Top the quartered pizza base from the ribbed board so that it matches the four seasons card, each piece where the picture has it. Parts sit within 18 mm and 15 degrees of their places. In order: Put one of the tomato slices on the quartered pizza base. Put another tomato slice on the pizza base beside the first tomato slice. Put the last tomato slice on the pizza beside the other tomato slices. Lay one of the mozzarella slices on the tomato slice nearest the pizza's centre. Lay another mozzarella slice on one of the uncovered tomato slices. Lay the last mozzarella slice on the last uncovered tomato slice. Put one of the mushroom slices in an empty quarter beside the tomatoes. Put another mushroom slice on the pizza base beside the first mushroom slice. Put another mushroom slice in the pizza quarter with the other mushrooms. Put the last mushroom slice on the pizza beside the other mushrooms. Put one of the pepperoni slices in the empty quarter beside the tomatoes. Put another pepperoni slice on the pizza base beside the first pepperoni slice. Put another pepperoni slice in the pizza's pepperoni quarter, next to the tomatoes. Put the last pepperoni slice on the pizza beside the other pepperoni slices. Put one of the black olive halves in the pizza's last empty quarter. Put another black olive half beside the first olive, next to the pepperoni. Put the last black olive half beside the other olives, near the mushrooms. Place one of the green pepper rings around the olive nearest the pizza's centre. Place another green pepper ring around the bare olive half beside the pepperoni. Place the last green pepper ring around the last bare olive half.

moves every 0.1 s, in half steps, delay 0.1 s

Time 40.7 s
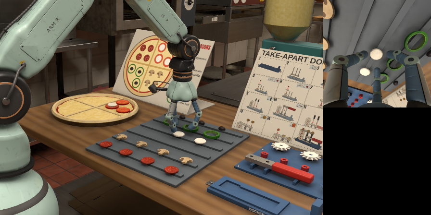C519 R518612531500600500561500579050t500467646i528517647m471516647e461496493

R500530500i499499500m501500500
R500532500t500504499i495497498m505497498
R500522500t500504500i496497500m504498500
R498514500t500511500i490494500m510494500
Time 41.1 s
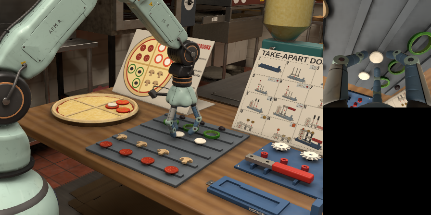C519 R518617531500600500561500579048t500468646i527516646m472516646e463498495

R498508500t500510501i491495501
Rt500501500i498499500m501499500
Rt500503498i494497497m505497497
Rt500507496i490494494m510494495
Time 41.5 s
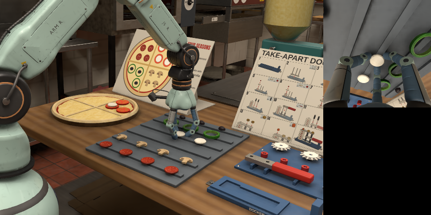C519 R518619531500600500561500579033t500476647i521512647m478513647e463499495

hold
R500498500i491494496
R500480502
R496464506
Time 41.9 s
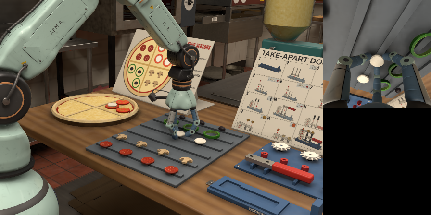C519 R518619531500600500561500579030t500477646i520511645m480512646e463499495

R478460523
R459464543500500502500
R446478558
R439492566
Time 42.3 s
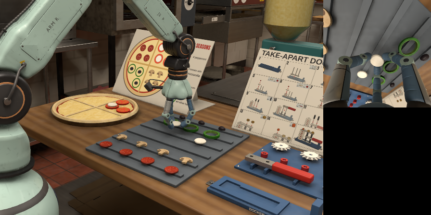C519 R513611536500600500561500579029t500477646i519511645m480511645e458495495

R437498568
R437500568
R435500568502502500500
R435500568
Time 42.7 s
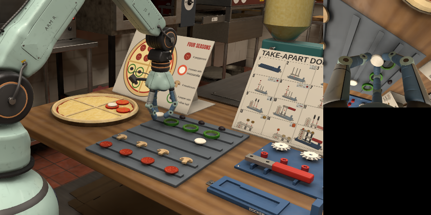C519 R500610551500600499561500579029t500477646i519510645m481511645e452495501

R437500568
R437500568500500502500
R437500568
R437502568
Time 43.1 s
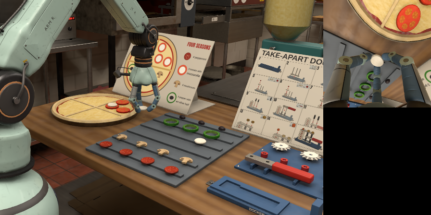C519 R486610566500600500562500579028t500477646i519510645m481511645e447496507

R439502564
R446504558
R457510545502502502500
R470516532
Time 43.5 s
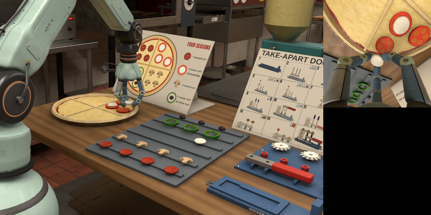C519 R473610580500600499562500578028t500477645i519510645m481511645e442500515

R487522517
R496524506t500505498i495497498m505496498
R500518500500500500500t500502499i498499499m502499499
R500510498t500499500i501501500m499501500
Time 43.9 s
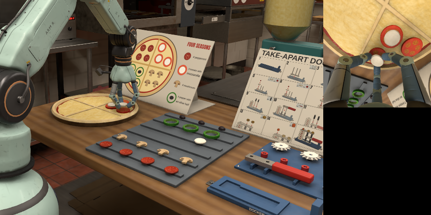C519 R469615585500600500563500578028t500477645i519510645m481511645e441503518

R500504500t500497500i503502500m497502500
Rt500495500i504502500m496502500
hold
Ri504502500m497502500
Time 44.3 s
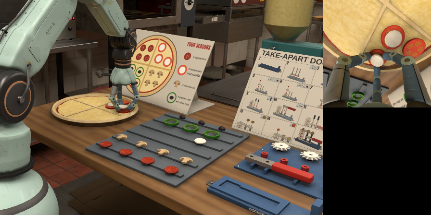C519 R469616585500600500563500578034t500474646i521512645m478512646e441503519

R502498498t500498501i503502501m497502501
R502482496t500498501i503502501
R509468491t500496501i504503501m496502501
R528470472m497502500
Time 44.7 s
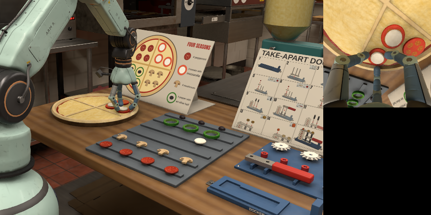C519 R469615584500600500563500578042t500470646i525514646m475514646e441503518

R548482451
R565490436
R571496429
R575500425500498498500
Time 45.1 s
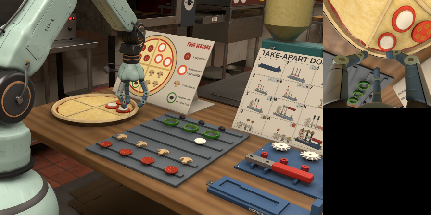C519 R478610575499600500563500578049t500468647i528516646m472516646e444498512

R577500425
R575500425
R575500425
R575500425
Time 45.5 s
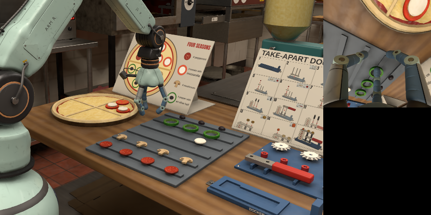C519 R495610558500600501562500578049t500468647i528516647m472516646e451495504

R576500423
R573500425
R575500425498498500500
R575502427
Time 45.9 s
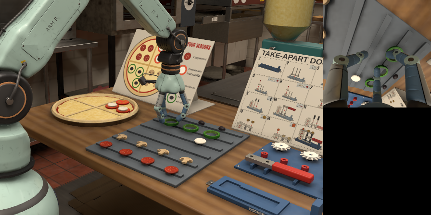C519 R511610542499600501562500578049t500468647i528516647m472516646e457495497

R573506427
R567510433498500498500
R558512442
R543508457
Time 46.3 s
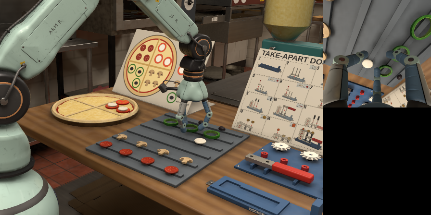C519 R527611526499600500561500579049t500468647i528516647m472516646e465498491

R526504474
R513500489
hold
R500500500
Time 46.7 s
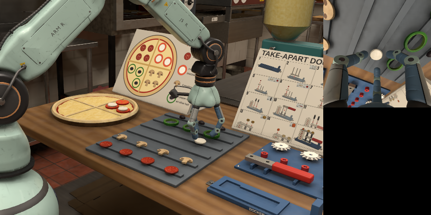C519 R534612519500600500561500579049t500468647i528516647m472516646e469500489

hold
R500504500
R500516500
R498528500t500501500i499500500
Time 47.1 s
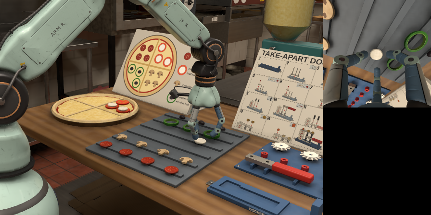C519 R534613519500600500561500579049t500468647i528516647m472516646e469500489

R498530500t500504499i495497499m505497499
R500524500t500505500i496498500m503498500
R500514500t500512500i490494500m510495500
R500508500i491495501m509495501
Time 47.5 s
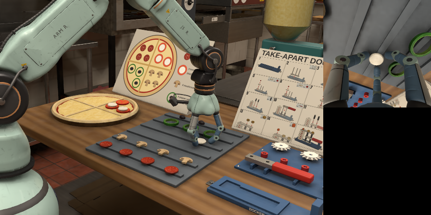C519 R534619519500600500561500579041t500472646i525514646m475514646e471502490

Rt500502499i497498499m503499499
Rt500504498i493496497m506496497
Rt500507496i489494494m510494494
hold
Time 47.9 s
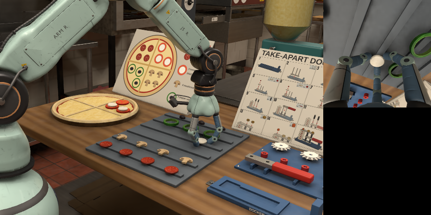C519 R534619519500600500561500579032t500477646i521512646m479512646e471503490

R500498500i490494496m510495496
R498480502i491494496
R496462506
R480460525m509495497
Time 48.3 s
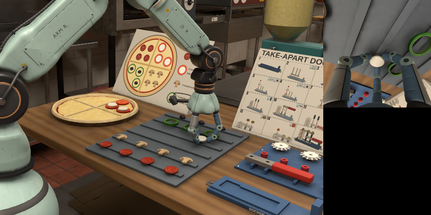C519 R533616520500600500561500579029t500478646i519511646m480512645e471502490

R465464548
R449478567
R440492576
R436498582
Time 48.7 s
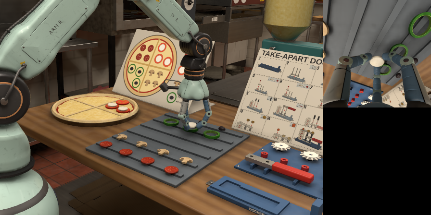C519 R523610533500600499561500579029t500478645i519511646m480511645e463498494

R438500580
R440500580
R440500582
R438500582
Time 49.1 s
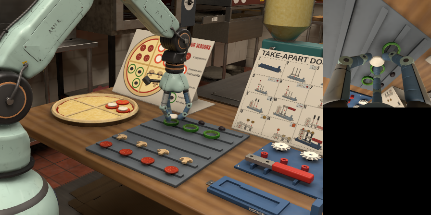C519 R511610549501600499561500579028t500478645i519511646m481511645e458498500

R436500580502502502500
R438500580
R438500580
R438500582
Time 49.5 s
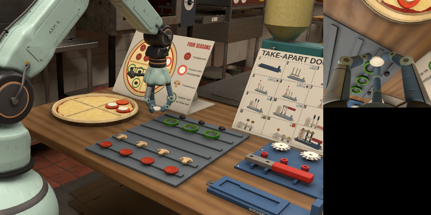C519 R498610567500600500562500578028t500478645i519511645m481511645e453500508

R438500580
R436500582
R438500580
R438500580
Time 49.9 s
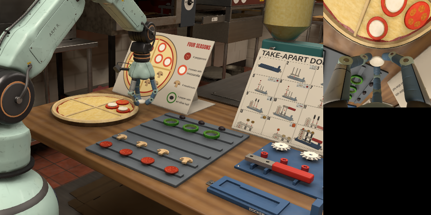C519 R484610584500600499562500579028t500478645i519510645m481511645e448505517

R438500580
R443502574
R451506565
R462512549502502500500
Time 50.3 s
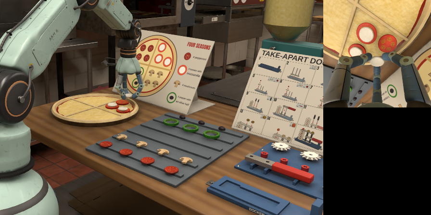C519 R471610601500600499562500578028t500478645i519510645m481511645e442512526

R474518534i493495497m507495497
R487520517
R498522504t500505499i494496498m505496498
R500518500t500502499i498499499m502499499
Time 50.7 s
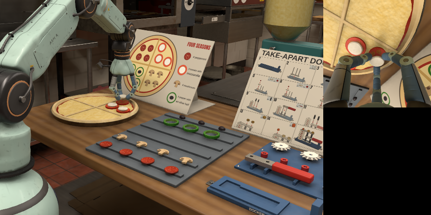C519 R466615608500600500563500578028t500478646i519510646m480510645e440518531

R500512500t500499500i501501500m499501500
R500506500t500497500i503502500m498502500
Rt500495500i504503500m496503500
Rt500493500i506504500m495504500
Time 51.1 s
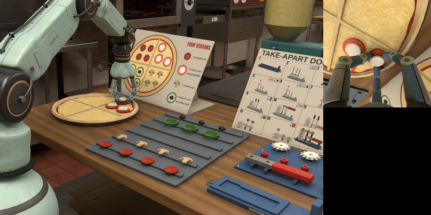C519 R466616608500600500563500578033t500476646i521512646m479512646e440519532

Rm495503501
R500496500t500497501i503502501
R500482496
R501468488t500498501i502502501m498502501
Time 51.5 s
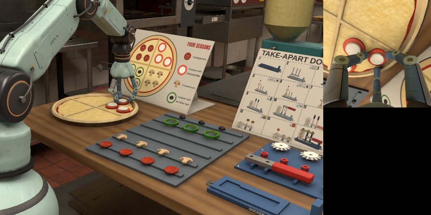C519 R466616607500600500563500578045t500469646i526515646m474515646e440519532

R503470460t500498500i502501500m498502500
R507480432t500498500i502501500
R510490414500502500500
R509496408
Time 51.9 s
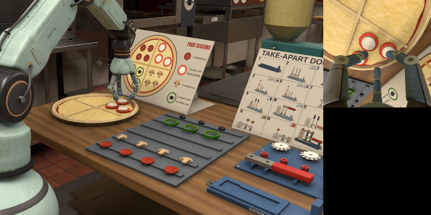C519 R467610597500600501563499578049t500468647i528516647m472516647e440510525

R509498406
R507500406498502502500
R509500404
R509500404498502500500
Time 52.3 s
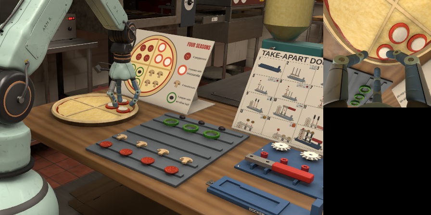C519 R469610576500600501564500577049t500467647i528516647m472517647e440497513

R509500404
R509500404
R509500404
R509500406498502500500
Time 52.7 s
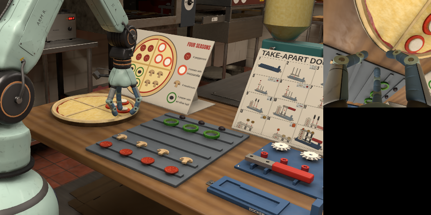C519 R471610555500600501564499576049t500467647i528516647m472517646e439488501

R507502406
R507506406498502500500
R508510412
R508510422
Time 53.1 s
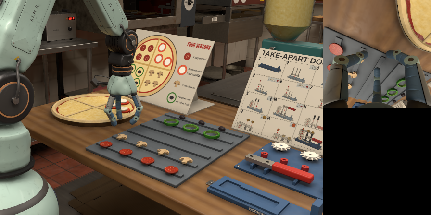C519 R472611534500600501565499576049t500467647i528516647m472517646e438482490

R506508440498502500500
R505504462
R501500482
hold
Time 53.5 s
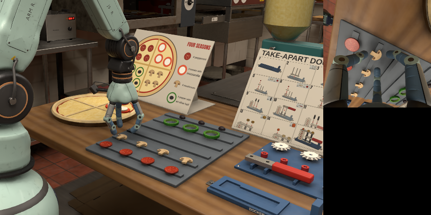C519 R473612523500600501566500575049t500467647i528516647m472517646e437480484

hold
hold
R502518502
R502532504t500501500i499499500m501499500
R502530504t500504499i494497499m505497499
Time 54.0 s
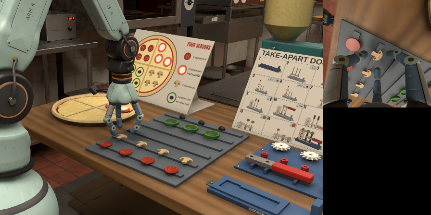C519 R473614523500600500566500575049t500467647i528516647m472517646e438481485

R500524500t500505500i496498500m504498500
R500516500t500512500i489494500m510494500
R500508500t500511500i490494500m509494500
Ri493496500m507496500
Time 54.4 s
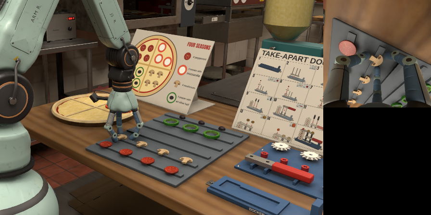C519 R473619523500600500566500575039t500472647i524514647m476514646e441483489

Rt500506498i496497498m505496498
Rt500507497i493495496m509494496
Rt500509496i490494494m512493494
R500500500
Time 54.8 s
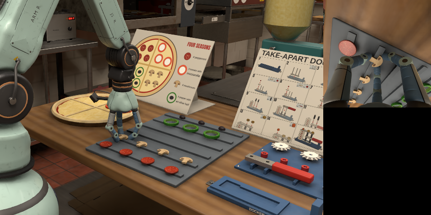C519 R474619523500600500566500575030t500477647i518511646m479513647e441483489

R500484502i492495496
R495466508
R484458529
R472462552500498500500m509494496
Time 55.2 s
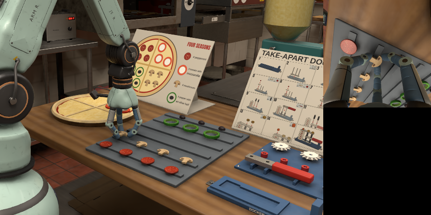C519 R473615524500600500566500575026t500478646i517510645m481512646e439482487

R463478574500496500500
R456492585500496500500
R454498589500496502500
R454500589
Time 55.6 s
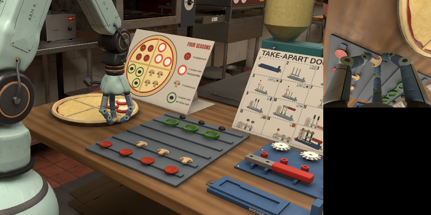C519 R466610539501600500564500576026t500478646i517510645m482511645e435482490

R454500589502498502500
R456500589502496500500
R453500591502496500500
R454502589502496502500
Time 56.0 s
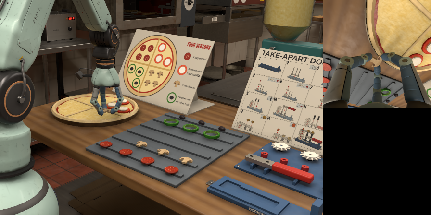C519 R456610558500600499563500578025t500479646i517510645m482511645e433486500

R458504581
R463508572502496500500
R472516552
R483524535502498500500
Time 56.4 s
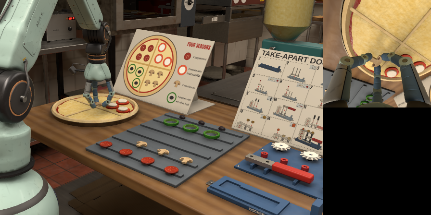C519 R446611576500600500560500580025t500479646i517510645m482511645e430493511

R493526518m507495497
R498524506t500506498i494497498m505496498
R500518500t500502499i498499499m502499499
R500512498t500499500i501501500m499501500
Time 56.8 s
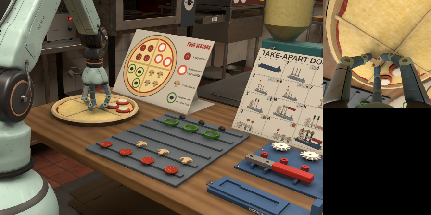C519 R444616581500600500560500580026t500479646i517510645m482511646e430497516

Rt500496500i503501500m498502500
Rt500495500i504502500m496502500
Rt500493500i506504500m494502500
Rt500494500m496501500
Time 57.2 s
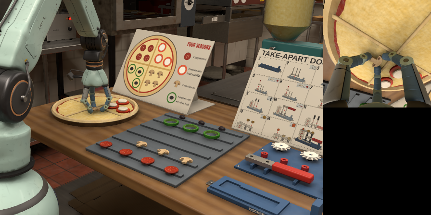C519 R444618581500600500560500580032t500475646i520511646m480513646e430497517

R502498500t500495501i504502501m497501501
R502482498i502501501
R505466492t500496501i504502501m496502501
R518464469t500498500i504502500
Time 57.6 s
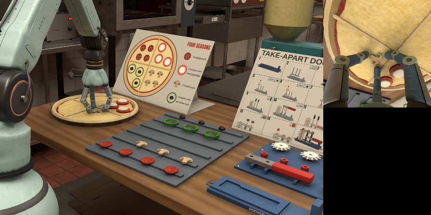C519 R444616581500600500560500580043t500469647i525514646m475515647e430497516

R536472446
R545484431498502500500
R550494423
R552500421500502500500
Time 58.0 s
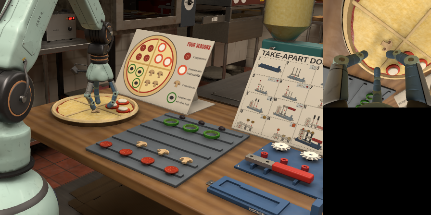C519 R451610570500600500560500580049t500467647i528516646m472516647e432490507

R552500421500502500500
R552500421498502500500
R552500421498502500500
R552500421
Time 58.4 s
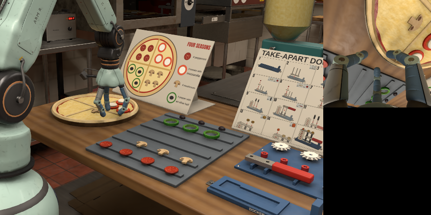C519 R462610553500600501561500579049t500467647i529516646m472516647e435485498

R552500421498502498500
R552502419
R552500421498502500500
R552502423
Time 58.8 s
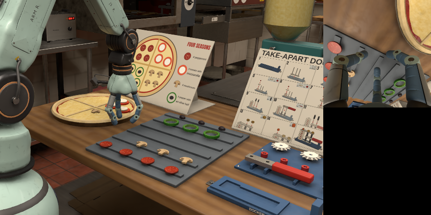C519 R473610536500600500562500578050t500467647i529516646m472516647e438482489

R550506423498502498500
R547510425
R543512433498502498500
R534508450
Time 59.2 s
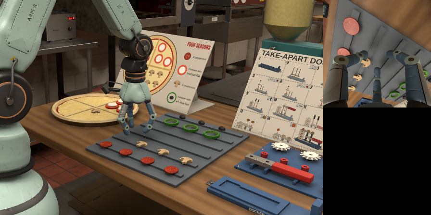C519 R484611519500600500563500577050t500467647i529516646m472516647e441481483

R520504469498502500500
R509502485
hold
hold
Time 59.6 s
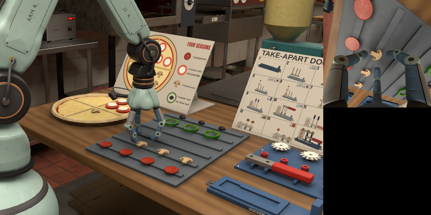C519 R489612511500600500564500577050t500467647i529516646m472516647e444482481

hold
hold
R500514500
R500530502500498500500t500501500i499500500m502499500
